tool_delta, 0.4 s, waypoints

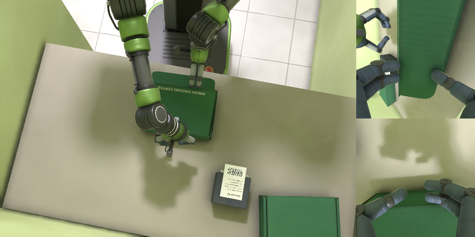R -17 1289 150, -2 98 -19, -99 0 14, 26, tips 0 -22 129, 12 21 131, -12 21 131. L 55 1230 355, -9 71 -70, 9 70 70, 48, tips 0 33 130, 12 -32 131, -12 -32 131. Base. Camera 1383, 0 98 18, 100 0 0

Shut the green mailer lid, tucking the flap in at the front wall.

R478476531500498500500t500501500i500500500m500500500 L513497517499500500499t500500500i500500500m500500500
